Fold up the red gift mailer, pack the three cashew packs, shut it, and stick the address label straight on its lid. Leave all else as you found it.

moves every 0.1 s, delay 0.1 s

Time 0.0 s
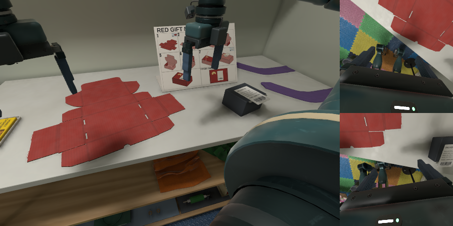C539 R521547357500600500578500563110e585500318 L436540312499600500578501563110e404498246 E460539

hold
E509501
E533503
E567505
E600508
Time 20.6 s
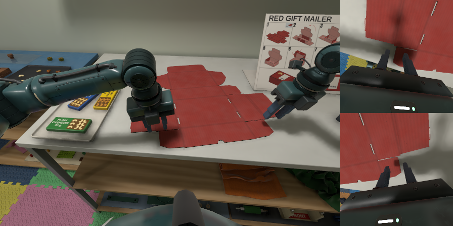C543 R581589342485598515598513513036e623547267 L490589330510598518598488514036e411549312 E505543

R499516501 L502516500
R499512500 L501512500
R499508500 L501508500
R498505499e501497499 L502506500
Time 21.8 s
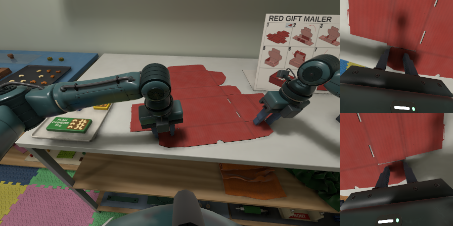C543 R577595342487598516599511512038e621549269 L494594330506598518599491513038e417552313 E505543

R491494492500503502500 L502493504501504496500
R488498485500507502500 L498496508500508497500
R485500479500510502500 L495499511500511497500
R484501477499511502500 L494499512500512497500
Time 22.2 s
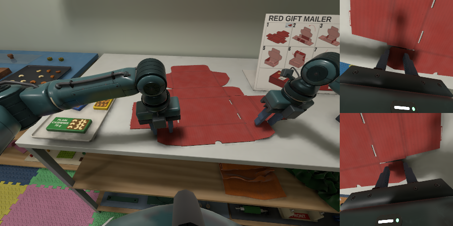C543 R576593339488598517599511507038e623549267 L493593332508598518599490508038e415552313 E505543

R483501479499510503500 L495499511500512497500
R485501482500509503500 L497499510500510497500
R488500489500505503500 L501499505
L503499501501502498500
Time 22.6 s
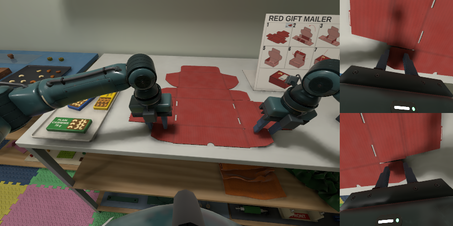C543 R572593330491598519599510491038e624549263 L488593337512598516599489491038e410551311 E505543

hold
L505499499500501498500
R494500500500500502500
hold
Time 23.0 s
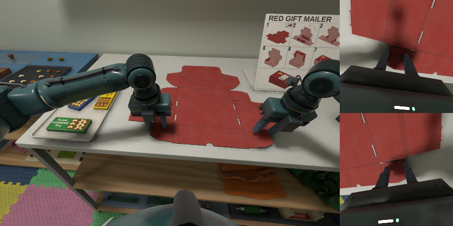C543 R572593330491598518599511490038e625549263 L488593337512598517599490491038e410551311 E505543

hold
L506498500
R493498500 L507497502
R491494500 L508493501500501497500
R490490500 L510489499
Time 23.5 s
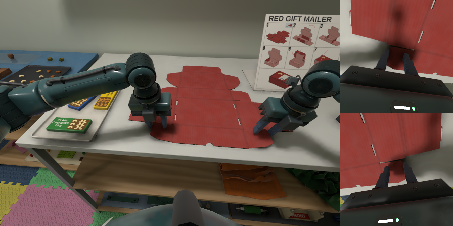C543 R572593330492598518599510490038e625549263 L488592338511598516599490490038e410551311 E505543

R488488500 L512487498e507492504
R487489501 L513488498
R487491501500500503500 L514490498
R489494500 L512493498
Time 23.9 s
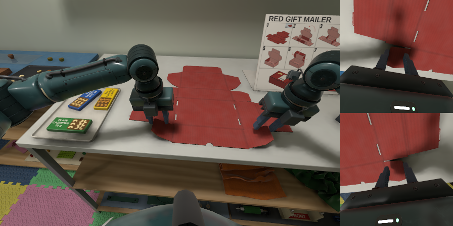C543 R570588330492598519599510490038e624547265 L490587338511598517599490490039e412548313 E505543

R497496500 L504495499
R508499499 L494498500
R518508498500500503500 L483508501499500497500
R522517497500500503500 L478518502500500497500
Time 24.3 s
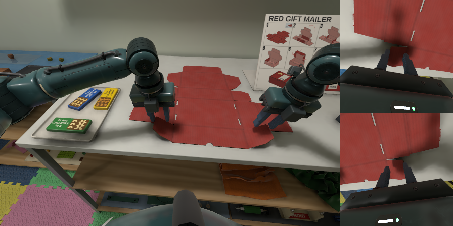C543 R570585330491598518599512490036e624547265 L490585338513598516599489489036e412547313 E505543

R514524499500500503500 L485524502500500497500
R503523500500500503500 L496523500500500497500
R491515501 L509515499500500497500
R483505502501500503500 L518505498500500497500
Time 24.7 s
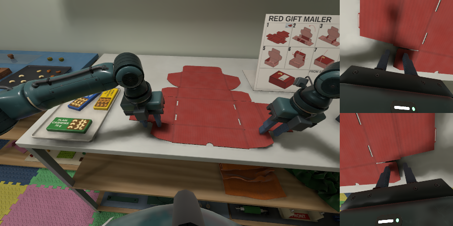C543 R575594329486597518598516490036e626549259 L484593338517597516598485489036e404552308 E505543

R484495502501500505500 L518496499499500496500
R490487501501500506500 L513489499499500494500
R486479500501499509500 L515480499499500489500
R481477500501499512500 L519476498499501487500
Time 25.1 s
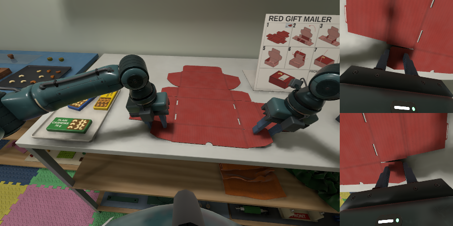C543 R571593330482596520597521489038e626549260 L489592338521597515598480490038e407553309 E505543

R477480501501499513500 L524478497499501486500e501498501
R476482502501499513500e499497503 L525481498499500487500
R472486503501499512500 L528486497499500488500
R469492503501500510500 L531493497499500490500
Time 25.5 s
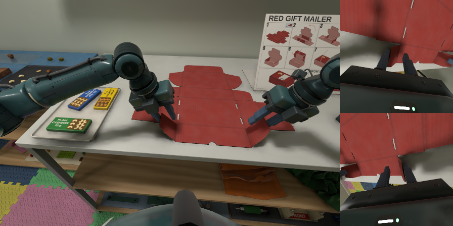C543 R562584331465591521592537491036e626548260 L497583337538591513592463490036e407552310 E505543

R466501503500500509500 L534502497499500491500
R466509503500500508500 L535510497499500492500
R470521503501500507500 L530522497499500494500
R475527502501500505500 L524528497500500495500
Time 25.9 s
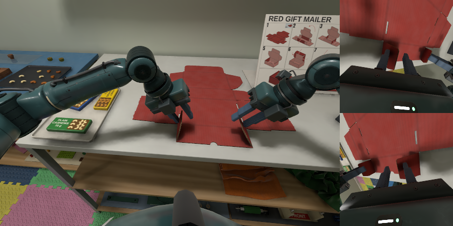C543 R548583332454586522587549491036e623551265 L511583336550586512587451491036e414556312 E505543

R485520501500500503500 L514520498
R497505502500500500500 L503505501
R513487506501501495500 L490487508502499505500
R525473513502502489500 L479473518504498511500
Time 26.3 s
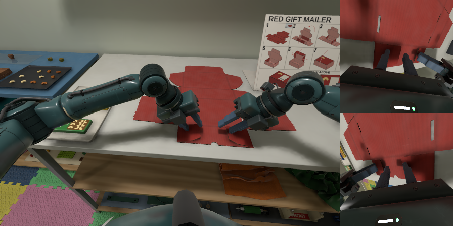C543 R542591333450584522585553491036e621555267 L518590335553584511584447491036e418561312 E505543

R528473526503502486500 L478472531506498513500
R525483539505503486500 L482482542507498513500e510472509
R526493545507503488500 L482493548509497511500
R530498544509503489500e493492512 L479498549511497509500
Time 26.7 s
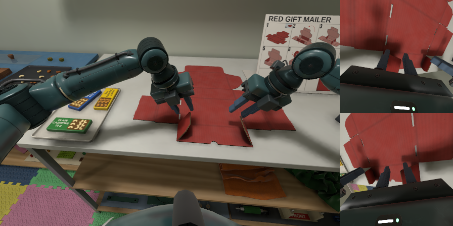C543 R552581343466590528592537490036e619550273 L510581347538590520592463490036e420550315 E505543

R533502543510503490500 L476503548512497507500
R534504543511503491500 L474505548513497507500
R534506541512503491500 L473506547513497507500
R534508541512503491500 L474507547513497506500
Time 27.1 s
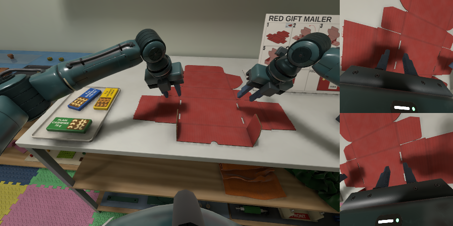C543 R566581362481589541596525491036e616548277 L500581368526589536596476489036e420547315 E505543

R531514540513503492500 L477514544514497506500e498502499
R526519536513503492500 L480520540514497506500
R515514522509502495500 L488514524510498503500
R505505508504501498500 L496506508
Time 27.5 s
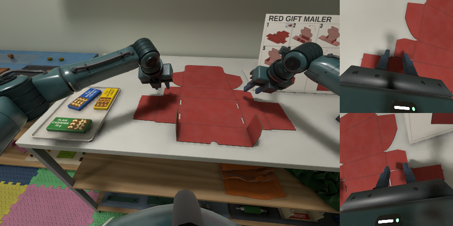C543 R579587378494582556599514490036e614551279 L491586387517582554599487489036e420548315 E505543

R501501500 L500500500
hold
hold
hold
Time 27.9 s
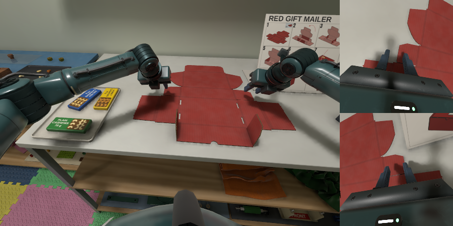C543 R580588380496581559599512490036e614552279 L490588389516580557599488490036e419549315 E505543

hold
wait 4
R506508504 L509509504
R511516507 L516516508
R508517506 L513517506
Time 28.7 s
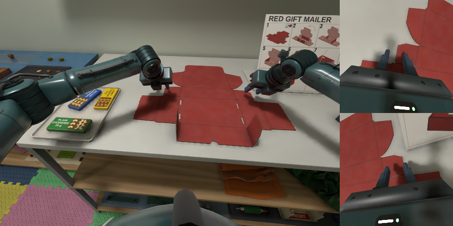C543 R582590381496581559599512489036e614552279 L493590390516580557599487489036e421550316 E505543

R501512502 L504512502
R498507500 L501507500
R498506500 L502508500
R492504501 L508508499
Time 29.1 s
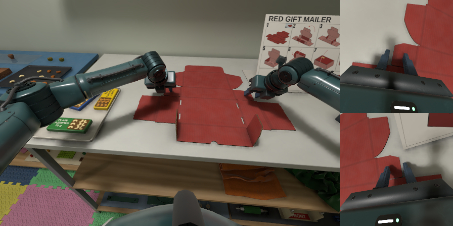C543 R583595382496580559599512490036e613554280 L495593391516580558599488489036e425552316 E505543

R486501502e496498505 L514508498
R488501502500500500500 L515508498
L513507498499502498500
R496498501 L512504498
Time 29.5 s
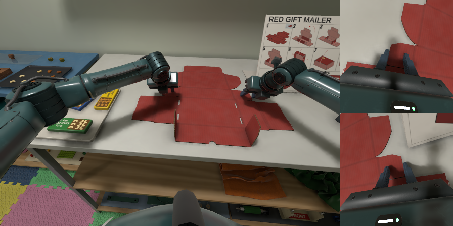C543 R580596382497580559599512489037e612554281 L496594391513580559599490491039e428552317 E505543

R495494501 L511501498
R494490501 L511496498
R492489501 L511492498
R490488501 L511487497
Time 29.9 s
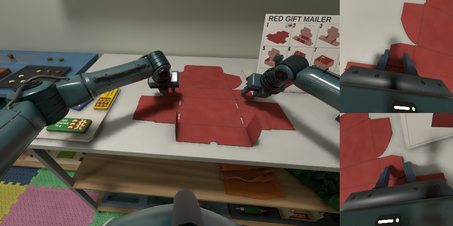C543 R581593382498581559599511488038e612553281 L497593391514581558599490491038e428551317 E505543

R488487501 L512486497
R487488501 L514487497
R486490501 L515488497
R486492501 L516490497
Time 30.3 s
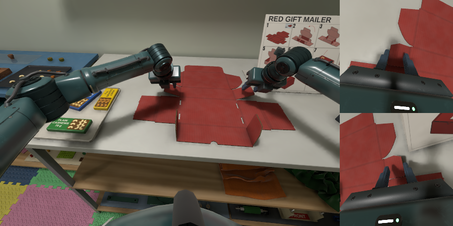C543 R579587382499580560599510488038e612551282 L498587391514580558599490491039e429549317 E505543

R487493501 L515492497
R496496500 L506496498e499495501
R508500499 L492499500
R519508499500500503500 L481507502
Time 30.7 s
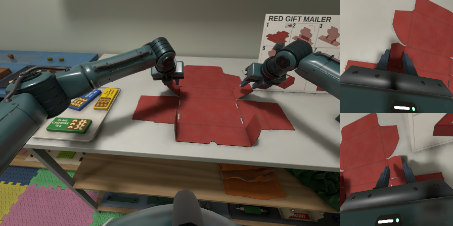C543 R577584382498580559599511489036e611550283 L501584390515580558599489490036e431547318 E505543

R522517498500500503500 L478516502500500497500
R515524499500500503500 L485525501499500497500
R504523500 L496525500499500497500
R492515501501500502500e499504500 L509515499500500498500
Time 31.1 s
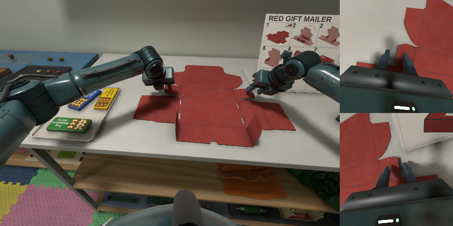C543 R584592382494580559598515489036e614553279 L494591391518580557598485489036e423550316 E505543

R484506501501500502500 L517506498500500498500
R486501501500500502500 L515504499
R494501501 L509504499
hold
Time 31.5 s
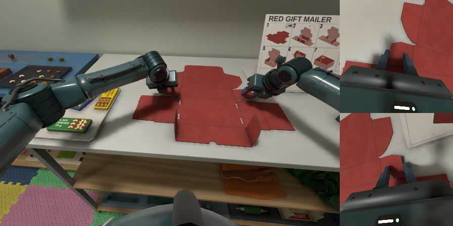C543 R580594382493580560598517489037e613554280 L497593391519580557598484490038e426552316 E505543

hold
R494494501500499503500 L509497499499501495500
R491487501501499507500 L513490499499501492500
R486479501501499510500 L517481498499502489500
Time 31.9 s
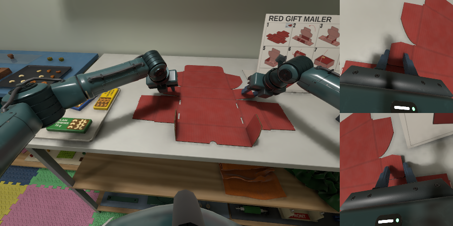C543 R580593382492580560598518489037e613554280 L497593391519580557598483491038e426552316 E505543

R480477501501499512500 L521476497499502487500
R475480502501499513500 L526478496499501486500e502496501
R475483503501499513500 L526482497499500487500
R473487503501499512500 L529486497499501488500
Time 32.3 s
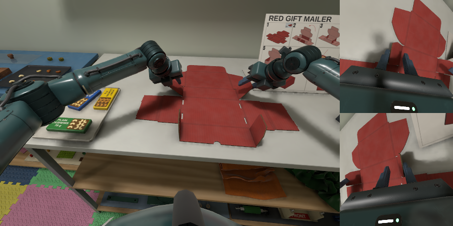C543 R572583383478576562593535490036e613553280 L505583390534576556593465490036e426551316 E505543

R470493503501500510500 L531493497499501490500
R467501503501500508500 L533502497499500491500
R466509503501500507500 L534511496499500492500
R470521503501500507500e491510506 L531523496499500494500
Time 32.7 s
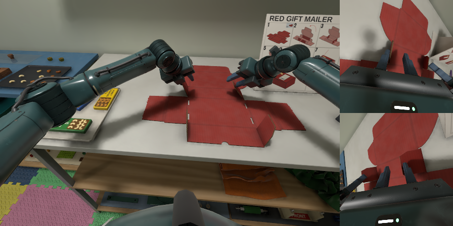C543 R559582384468571563587548490036e610555283 L518581388545571554587452491036e432553317 E505543

R475528503501500506500e491513504 L526528497500500495500
R486520502 L515521498
R497507501500500500500 L504516498498501500500
R510491502500500495500 L493504496493503505500
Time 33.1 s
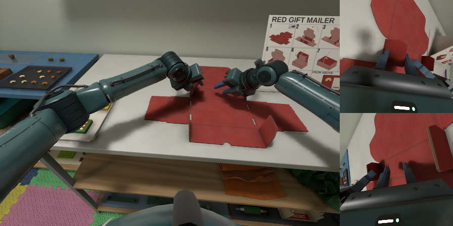C543 R551590385464568564584553491036e606560285 L527586388549568555584447490040e438557317 E505543

R518480502500501491500 L485491492489505510500
R523477502501501487500 L484488480488506513500
R523484501502501485500 L491489466490506514540e497480503
R523493503502502484500 L497499458491504516540e502485502
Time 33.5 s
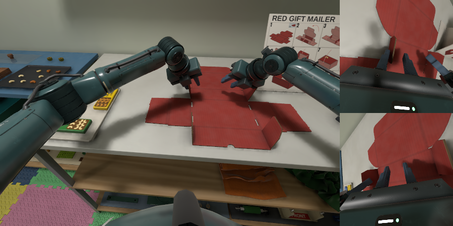C543 R558582386475572564591540491036e608555285 L522582382541581542591459490036e438551318 E505543

R520501506502502484500 L500505459492503516540e508488502
R515508510501501484500 L502510463493502517540e517490502
R511514512501500484500 L503514468494501518533e523492501
R510517513501501483500 L505515470495501518500e527493500
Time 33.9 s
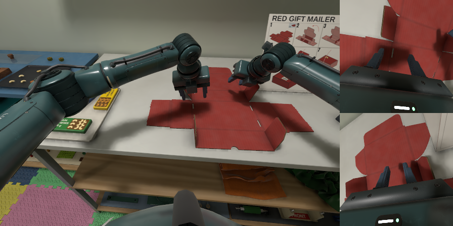C543 R566584389493575566598518490036e607552287 L522585365521592532598481490070e441546318 E505543

R509517512500501484500 L505514473496501517500
R505510508500500490500 L502508484498501511500
hold
hold
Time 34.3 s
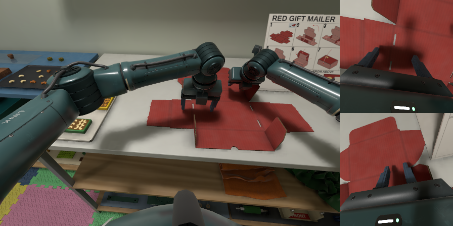C543 R569589393507574566599500490036e602552291 L523590356503596528599500489090e451544318 E505543

hold
L501500500
hold
R504500499500500500464 L502501499
R522501494500498500500 L512505494500499500500
R538501489500496500500 L524509489500497500500
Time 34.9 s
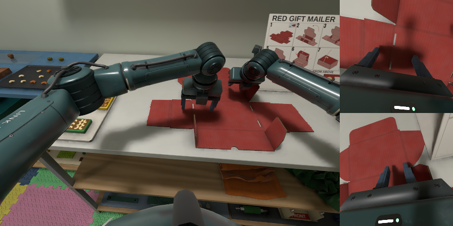C543 R569589393507574567599500490036e602552290 L523590356503596528599500489090e451544318 E505543

R531501491 L530510486500497500500
R511500496 L528511487500497500500
R500499500500499500500 L516513493
L506514497
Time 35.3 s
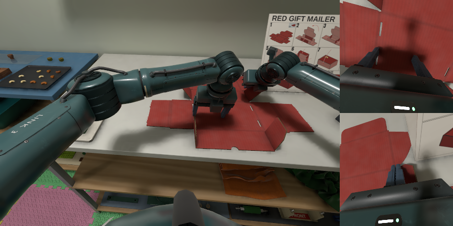C543 R580589389504574567600500493001e609552284 L533594352502596527600500492090e461546316 E505543

L502520499
L501526499
L501527499
hold
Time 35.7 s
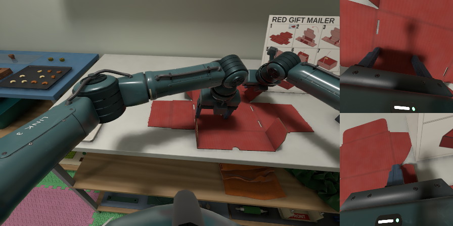C543 R580589390504574567600500494000e610552285 L536595352502596530600499494088e463547316 E505543

hold
R501503502
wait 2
R502503503
R503505504
